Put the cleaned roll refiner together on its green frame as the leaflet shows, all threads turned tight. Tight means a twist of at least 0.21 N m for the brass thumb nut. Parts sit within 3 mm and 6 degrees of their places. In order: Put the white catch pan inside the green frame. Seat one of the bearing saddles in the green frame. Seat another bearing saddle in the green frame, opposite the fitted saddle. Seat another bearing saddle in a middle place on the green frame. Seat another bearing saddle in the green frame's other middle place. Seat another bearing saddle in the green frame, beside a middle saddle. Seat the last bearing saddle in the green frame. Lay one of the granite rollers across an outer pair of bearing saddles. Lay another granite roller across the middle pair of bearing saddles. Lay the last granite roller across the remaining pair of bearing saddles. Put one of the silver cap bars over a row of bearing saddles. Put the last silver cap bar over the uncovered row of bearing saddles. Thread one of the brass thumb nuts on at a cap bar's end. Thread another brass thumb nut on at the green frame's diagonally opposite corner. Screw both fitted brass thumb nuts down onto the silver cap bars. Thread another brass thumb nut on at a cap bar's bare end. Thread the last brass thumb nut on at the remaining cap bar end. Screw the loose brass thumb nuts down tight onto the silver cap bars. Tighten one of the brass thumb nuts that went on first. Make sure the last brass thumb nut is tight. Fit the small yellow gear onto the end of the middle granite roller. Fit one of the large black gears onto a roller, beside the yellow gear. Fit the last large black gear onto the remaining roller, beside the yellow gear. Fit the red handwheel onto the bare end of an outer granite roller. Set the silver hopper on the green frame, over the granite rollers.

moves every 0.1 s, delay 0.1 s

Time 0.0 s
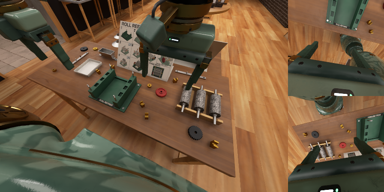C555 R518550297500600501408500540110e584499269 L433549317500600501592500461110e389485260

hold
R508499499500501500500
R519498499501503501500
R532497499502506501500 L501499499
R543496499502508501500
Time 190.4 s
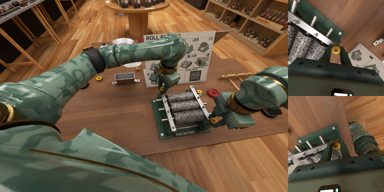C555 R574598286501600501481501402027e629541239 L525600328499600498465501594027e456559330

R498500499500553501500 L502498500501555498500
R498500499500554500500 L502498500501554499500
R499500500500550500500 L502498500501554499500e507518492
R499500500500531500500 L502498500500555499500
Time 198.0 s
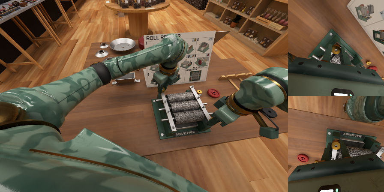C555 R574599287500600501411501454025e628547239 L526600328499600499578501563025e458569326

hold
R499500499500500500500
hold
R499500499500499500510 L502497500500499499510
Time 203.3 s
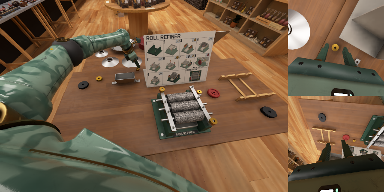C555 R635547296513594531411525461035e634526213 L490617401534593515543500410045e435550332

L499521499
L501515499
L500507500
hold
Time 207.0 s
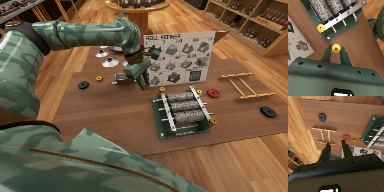C555 R635547296513594531411525461035e635526214 L507588322530593477438500421027e417537327

L528499454499520500500
L528499454499519500500
L528500454500518500500e547497507
L528500455500517500500e548496504
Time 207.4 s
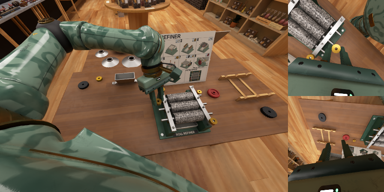C555 R635547296513594531411525461035e634526214 L521588299520593469416500446027e440536333

L527499456500515499500
L525499459500513499500
L518501468499509500500
L512503479499506500500
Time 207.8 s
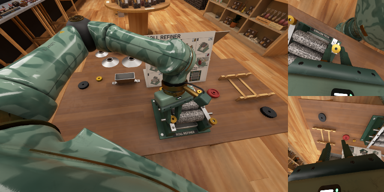C555 R635547296513594531411525461035e634526214 L531588283514593466407500463027e456536333

L505504490
L501503497
L500502500
hold
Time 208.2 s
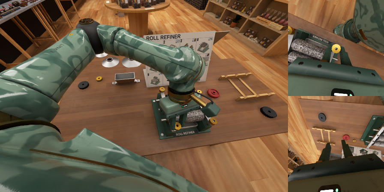C555 R635547296513594531411525461035e634526214 L533590279513593464406500466027e463537332

hold
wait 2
L499502502
L499505504
L500506504
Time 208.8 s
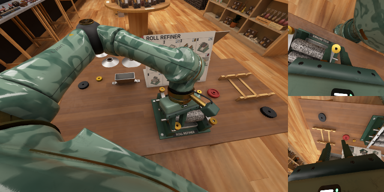C555 R635547296513594531411525461035e634526214 L533591279513593465406500466027e462538332

L500505503
L500505501
L500506501
L499505500
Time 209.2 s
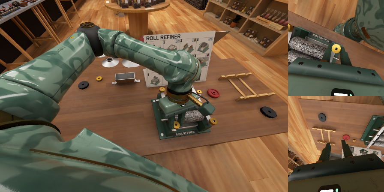C555 R635547296513594531411525461035e634526214 L533593281513593464406500466027e462540332

L499503500
L500503500
L500504499
hold
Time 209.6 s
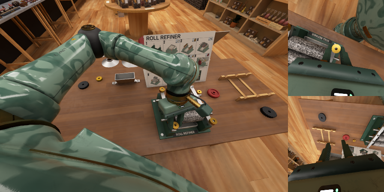C555 R635547296513594531411525461035e634526214 L533595281513593464406500466027e461541332

hold
hold
L500501500
L500503500
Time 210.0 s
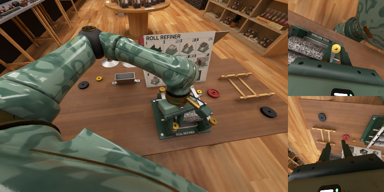C555 R635547296513594531411525461035e634526214 L533596281513593465406500466027e462542332

L500503500
hold
hold
L500500500
hold
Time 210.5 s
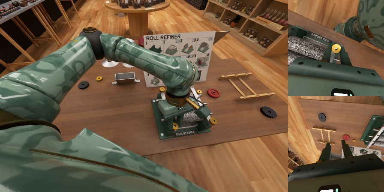C555 R635547296513594531411525461035e634526214 L533597281513593465406500466027e462543332

hold
L500500500500500500510
L500500500500500500509
hold
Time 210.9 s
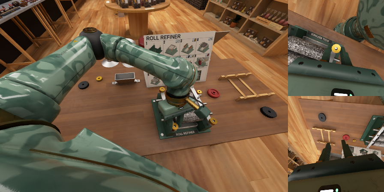C555 R635547296513594531411525461035e635526214 L533598281513593464406500466037e462543332

hold
L499498499
L499494499
L500490499
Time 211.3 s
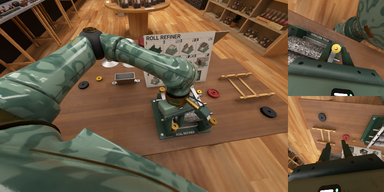C555 R635547296513594531411525461035e634526214 L533597281512593464406500466035e462543332

L500492500503499501500
L500496500507499502500
L499498500511498504500
L499498500514498505500
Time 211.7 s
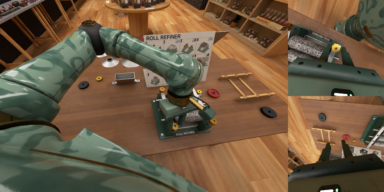C555 R635547296513594531411525461035e634526214 L533594281511595471406500465035e464538332

L499497500516498506500
L499497501516497506500
L500498501512498505500
L500498500508499503500
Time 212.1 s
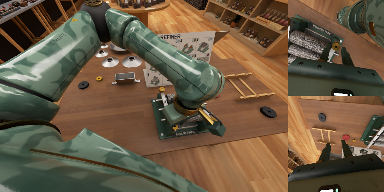C555 R635547296513594531411525461035e634526214 L533593281503600494408500461035e473526328

L499498500505499502500
L499499499503500501500
hold
hold
